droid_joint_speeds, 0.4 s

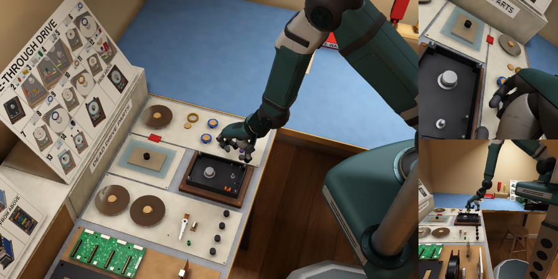R joints -37 49 124 -23 9, 403 288 47, -15 0 -99, 86 50 -14, 21, tips 17 22 107, 17 72 108, 7 44 74. Torso joints 740. Base. Camera -340 606 1145, 59 -19 -79, -31 -95 0

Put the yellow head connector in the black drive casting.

[0.34, 0.24, -0.28, -0.20, 0.27, 0.78, 0.000, 0.000, 0.000, 0.000, 0.000, 0.000, 0.000, 0.000, 0.000, 0.000, 0.000, 0.000, 0.000]
